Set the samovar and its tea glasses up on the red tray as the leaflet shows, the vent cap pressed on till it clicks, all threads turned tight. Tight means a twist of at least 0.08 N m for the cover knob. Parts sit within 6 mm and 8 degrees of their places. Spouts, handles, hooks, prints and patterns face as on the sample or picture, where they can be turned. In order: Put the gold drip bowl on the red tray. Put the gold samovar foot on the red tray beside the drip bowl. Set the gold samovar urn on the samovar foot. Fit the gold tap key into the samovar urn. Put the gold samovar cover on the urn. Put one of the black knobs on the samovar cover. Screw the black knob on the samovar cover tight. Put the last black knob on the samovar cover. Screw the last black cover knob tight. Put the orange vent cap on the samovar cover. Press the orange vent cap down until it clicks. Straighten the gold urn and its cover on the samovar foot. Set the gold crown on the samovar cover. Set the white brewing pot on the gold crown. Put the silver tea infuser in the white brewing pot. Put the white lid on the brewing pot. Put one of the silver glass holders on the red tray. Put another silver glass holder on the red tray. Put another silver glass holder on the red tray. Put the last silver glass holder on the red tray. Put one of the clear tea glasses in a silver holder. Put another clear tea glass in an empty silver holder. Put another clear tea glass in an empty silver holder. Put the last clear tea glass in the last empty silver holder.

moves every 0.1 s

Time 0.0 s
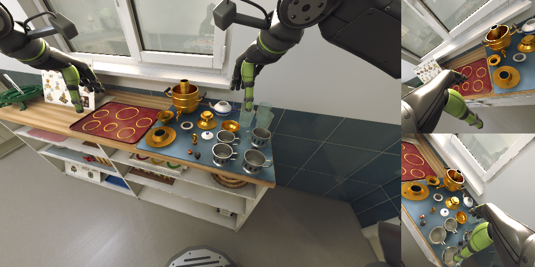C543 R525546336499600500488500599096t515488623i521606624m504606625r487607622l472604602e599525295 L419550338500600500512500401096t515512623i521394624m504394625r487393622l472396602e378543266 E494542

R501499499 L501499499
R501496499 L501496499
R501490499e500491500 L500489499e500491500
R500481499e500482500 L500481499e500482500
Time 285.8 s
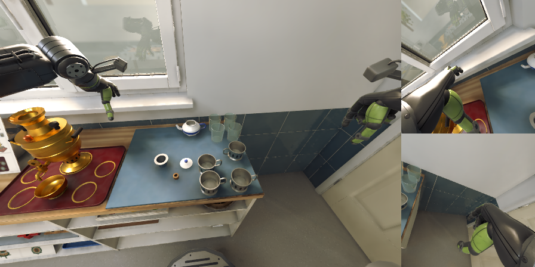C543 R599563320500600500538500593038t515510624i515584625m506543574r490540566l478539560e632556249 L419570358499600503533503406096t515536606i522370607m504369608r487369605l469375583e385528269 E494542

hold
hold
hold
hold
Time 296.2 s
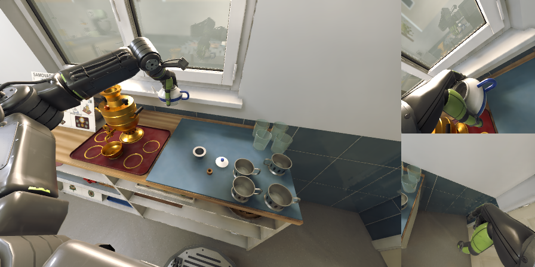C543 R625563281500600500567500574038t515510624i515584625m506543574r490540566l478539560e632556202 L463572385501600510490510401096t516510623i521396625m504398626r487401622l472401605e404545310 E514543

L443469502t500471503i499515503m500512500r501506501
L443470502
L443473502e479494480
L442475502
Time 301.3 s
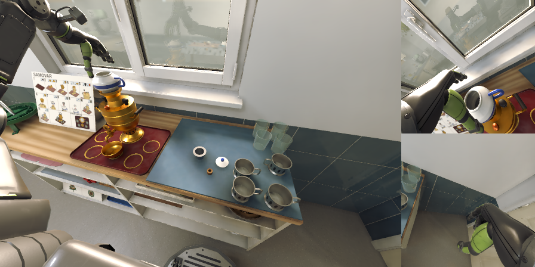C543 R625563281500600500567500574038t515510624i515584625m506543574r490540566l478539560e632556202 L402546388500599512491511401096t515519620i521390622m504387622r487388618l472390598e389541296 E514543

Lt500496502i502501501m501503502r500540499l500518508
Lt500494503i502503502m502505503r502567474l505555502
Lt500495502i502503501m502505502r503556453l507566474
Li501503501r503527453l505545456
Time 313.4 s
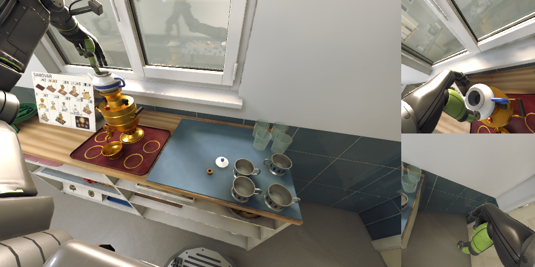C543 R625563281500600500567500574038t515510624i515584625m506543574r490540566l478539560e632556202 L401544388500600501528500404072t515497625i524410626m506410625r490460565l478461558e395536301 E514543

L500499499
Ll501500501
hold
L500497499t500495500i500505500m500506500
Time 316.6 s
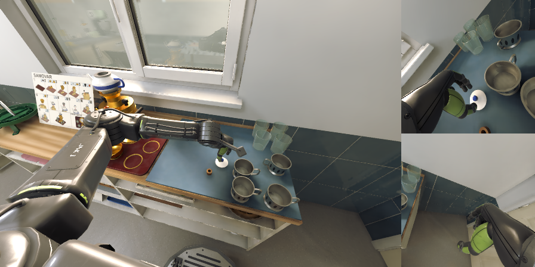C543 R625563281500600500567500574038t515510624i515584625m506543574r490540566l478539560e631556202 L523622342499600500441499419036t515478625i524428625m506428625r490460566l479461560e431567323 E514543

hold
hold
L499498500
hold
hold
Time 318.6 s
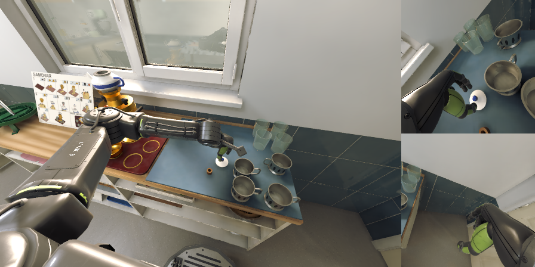C543 R625562281500600500567500574038t515510624i515584625m506543574r490540566l478539560e631556203 L523621343499600500441500419036t515478625i524428625m506428625r490460566l479461560e431565323 E514543

L498516499
L498518499500501500500t500495500i500504500m500504500
L498512499t500495500i500504500m500504500
L499507499t500495500i500504500m500504500
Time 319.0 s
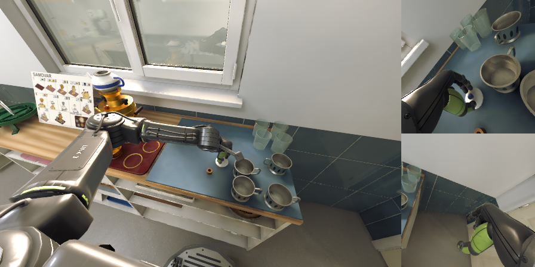C543 R625562281500600500567500574038t515510624i515584625m506543574r490540566l478539560e631556203 L523628342499600500440499420025t515472625i524433625m506433625r490460566l479461560e431569322 E514543

Lt500495500i500504500m500504500
Lt500496500i500504500m500504500
Lt499496500i500504500m500504500
Li500504500m500505500
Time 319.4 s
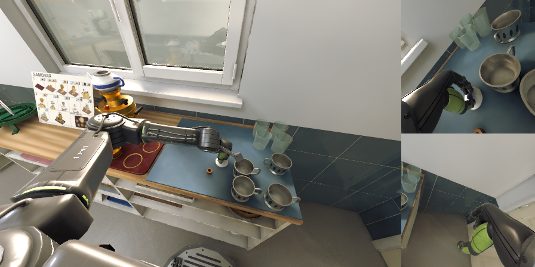C543 R625562281500600500567500574038t515510624i515584625m506543574r490540566l478539560e631556203 L523628343499600500440500420016t515468625i524438625m506437625r490460566l479461560e431570322 E514543

Lt500500499i500504500m500505500
Li500504500m500506500
Li500504500m500506499
Lt501490498i499502499m500503498r500500499l500500499
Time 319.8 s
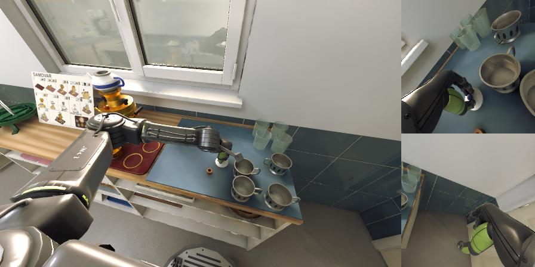C543 R625562281500600500567500574038t515510624i515584625m506543574r490540566l478539560e631556203 L523628343500600500440500420013t515470624i524443625m506440626r490460566l479461560e431570322 E514543

Lt501482496i499504498m500506497r500500497l500500497
Lt502477493i499506497m500508496l501500497
Li498508497r500500497
Li498509496m499508496r500500497l501499498
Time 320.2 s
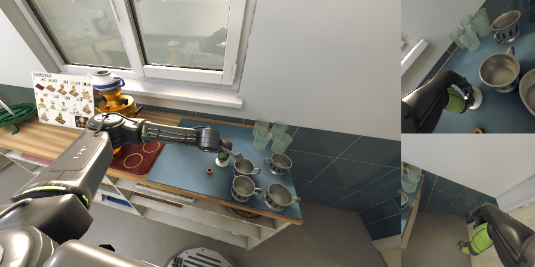C543 R625562281500600500567500574038t515510624i515584625m506543574r490540566l478539560e632556203 L523628343500600500440500420007t516465624i524443625m507442624r490460563l479461557e431570322 E514543

Lr500500497l501500498
L498499500r500500497l500500498
L494492501i499508497m500508497r500500497l500500498
L488482503500499500500t501484495i499506498m500506498l500500498
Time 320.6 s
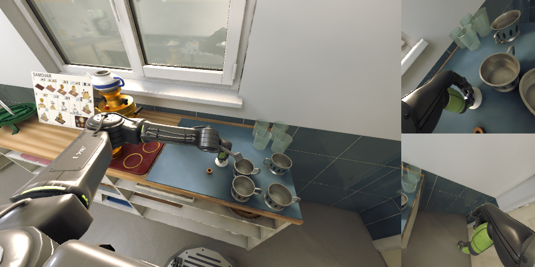C543 R625562281500600500567500574038t515510624i515584625m506543574r490540566l478539560e631556203 L522627342499600500440499420006t516464624i524444624m506442624r490460559l479460554e430569322 E514543

L476472505500497499500t501488496i499505499m500505498r500499498l500499498
L465467506500495500500
L457463508500493500500m500506497r499499499l500499499e464476490
L454460509500491500500t501487495i498507497m500507497r499499499l500499499
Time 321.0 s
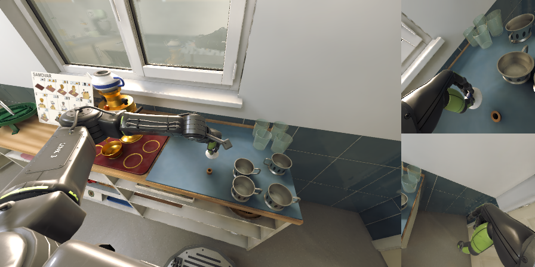C543 R625562281500600500567500574038t515510624i515584625m506543574r490540566l478539560e631556202 L511616344500600500445500417007t516464624i524443625m506441625r491459558l479459552e418562319 E514543

L453459510500489500500t501485495
L453461509500489500500t501484494i498508496m500508496r500499499l500499499
L453460509500489500500t501483494r500499499
L453460509500489501500m500509496r500498499
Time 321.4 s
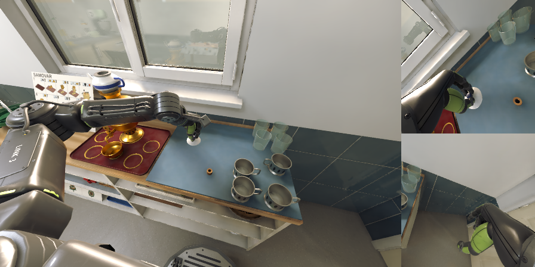C543 R625563281500600500567500574038t515510624i515584625m506543574r490540566l478539560e632556202 L489598349500600501461501408007t515464624i523444624m506442625r490458556l478458551e403554311 E514543

L453460510499488501500t501482493
L453460510499488500500e476485479
L453460510500489500500e477485478
L453460509500489500500
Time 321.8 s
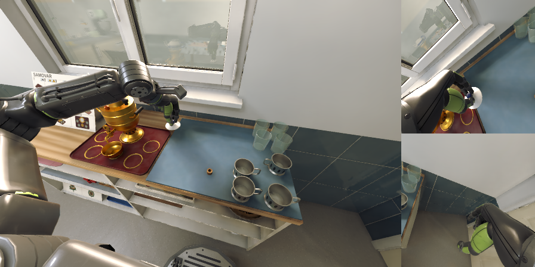C543 R625563281500600500567500574038t515510624i515584625m506543574r490540566l478539560e632556202 L469581353500600500477500403006t515464624i523444624m506441625r490457556l478458551e392548302 E514543

L453460510500489501500
L453461510500489501500t501484495i499507498m500508497
L453461510500488500500t501486495m500507497
L453460511500488500500t501484494m499508496
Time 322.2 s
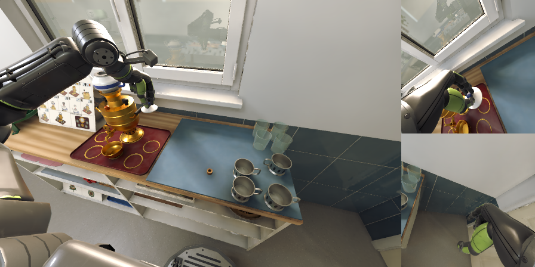C543 R625563281500600500567500574038t515510624i515584625m506543574r490540566l478539560e632556202 L448564357500600500494500400007t515464624i524444625m507441625r490457556l478458551e387545295 E514543

L453462513500489501500t501483494i498508497m499509496
L453463515500489501500
L453465519500488501500e501487497
L453468524501488501500t501484494e505487502
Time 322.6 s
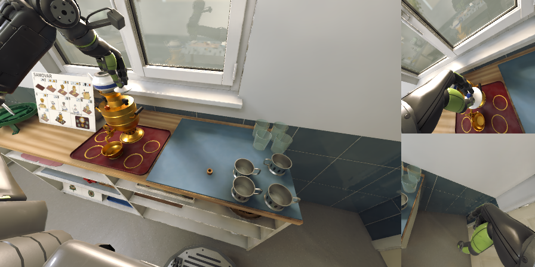C543 R625563281500600500567500574038t515510624i515584625m506543574r490540566l478539560e632556202 L428548363500600499511499401006t515464624i524444625m506441625r490457556l478458551e386541293 E514543

L454473530501489501500e510488508
L457480537500490500500e515488513
L460486542500491501500e520486516
L465491543501493501500
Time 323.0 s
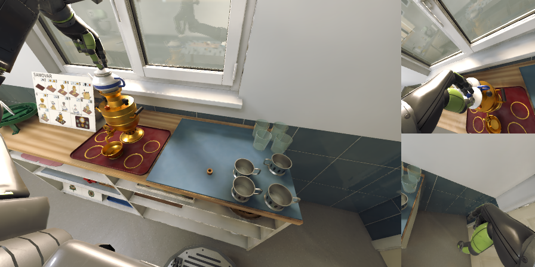C543 R625563281500600500567500574038t515510624i515584625m506543574r490540566l478539560e632556202 L409539377501600499525499403006t515464624i524444625m506441625r490457556l478458551e392536298 E514543

L474499534501496501500
L484506522
L492506511
Lt501487495i498507497m500507497
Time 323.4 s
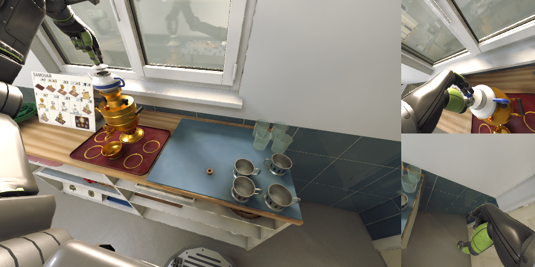C543 R625563281500600500567500574038t515510624i515584625m506543574r490540566l478539560e632556202 L401540388500600499529499404006t515464624i524444625m506441625r490457556l478458551e398533302 E514543

L500499500t500489497i499505498m500506498
hold
Lt501488496
Lm500506497
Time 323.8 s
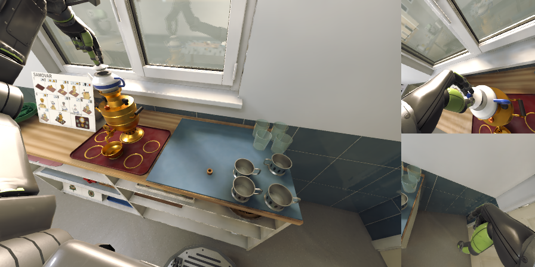C543 R625563281500600500567500574038t515510624i515584625m506543574r490540566l478539560e632556202 L401540388500600500529500404007t515464624i524444624m506441625r490457556l478458551e398534303 E514543

hold
L500499499t500489496
L501499499
hold
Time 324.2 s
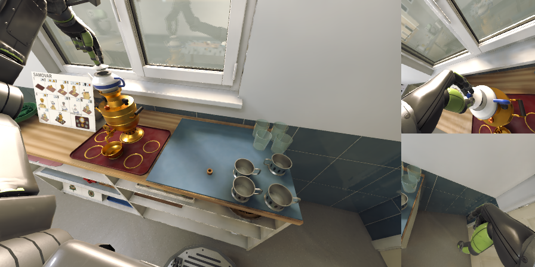C543 R625563281500600500567500574038t515510624i515584625m506543574r490540566l478539560e632556202 L401540388500600500529500404007t515464624i524444624m506441625r490457556l478458551e398534302 E514543

hold
hold
L500502498502500501500t501488496
L500505497504500501500
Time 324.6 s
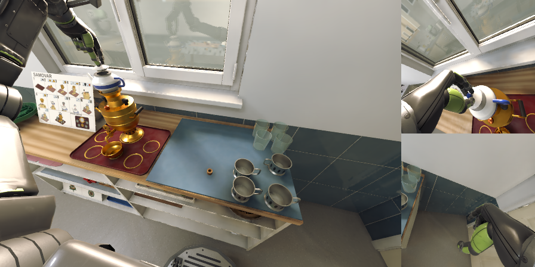C543 R625563281500600500567500574038t515510624i515584625m506543574r490540566l478539560e632556202 L401541388499600502529502404007t515464624i524444624m506441625r490457556l478458551e397534302 E514543

L499508497503500501500
L499508498502500501500
L500507499
L500504499
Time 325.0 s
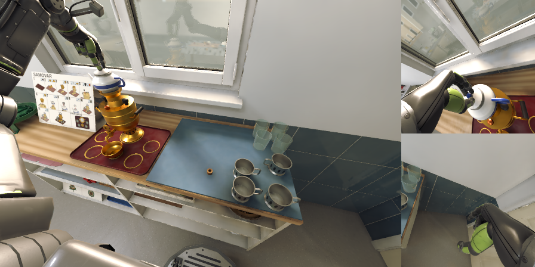C543 R625563281500600500567500574038t515510624i515584625m506543574r490540566l478539560e632556202 L401545388498600504529505404007t515464624i524444624m506441625r490457556l478458551e393538300 E514543

hold
L500500499
hold
hold
L500498500t501491497i499504499m500505498
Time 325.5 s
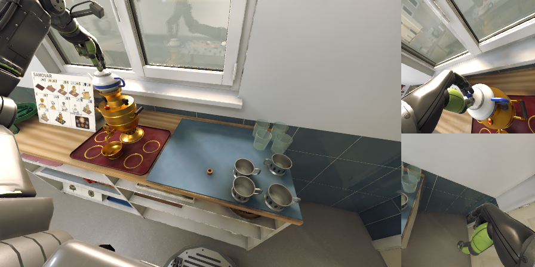C543 R625563281500600500567500574038t515510624i515584625m506543574r490540566l478539560e632556202 L401545388498600504529505404007t515464624i524444624m506441625r490457556l478458551e393538300 E514543

Lt500497499i500501499m500502499
Lt500501500i500499500m500499500
L500497499t500503500i500497500m500497500
L500492499t500505500i500495500m500495500
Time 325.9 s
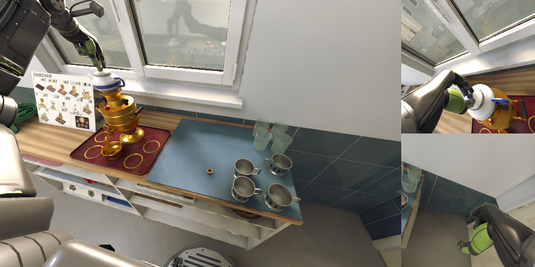C543 R625563281500600500567500574038t515510624i515584625m506543574r490540566l478539560e632556202 L401544388498600504529504404012t516467624i524441625m506439625r490457556l478458551e393538300 E514543

L503488497t500517500i500483501m500483500r500502504l500502504
L515492490500502500500t500527500i500477501m500474500r500501503l500501503
L528499483499506500500t500533500i500467501m500470501r500502506l501502505
L538508476499512499500t500525500i500470500m500473500r500501504l500500503e487507489
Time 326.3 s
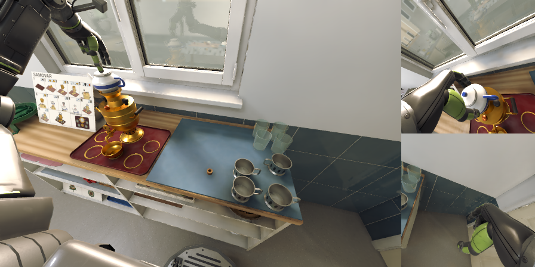C543 R625563281500600500567500574038t515510624i515584625m506543574r490540566l478539560e632556202 L409543383498600504523504403075t515499625i524409627m506408626r490459561l478460555e393538299 E514543

L543512473500518499500r500500504l500500503
L542513472500522499500t500507499r500500502l500500502
L541514474499525499500r500500502
L540513475499525500500r500500502l501500501
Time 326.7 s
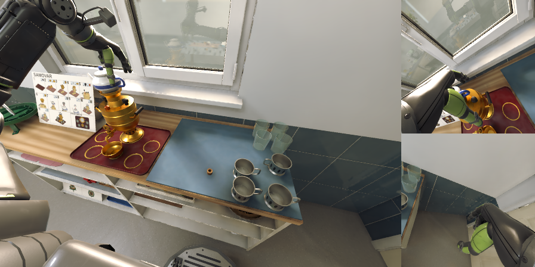C543 R625563281500600500567500574038t515510624i515584625m506543574r490540566l478539560e632556202 L428549372500600504490504401096t515509624i524397625m506396625r490459564l478460558e388542295 E514543

L540513476499525500500r500500502l501500501
L539513476499525499500r500501501
L539514476499525499500r500501501l500501501
L539514476499525499500e499502499
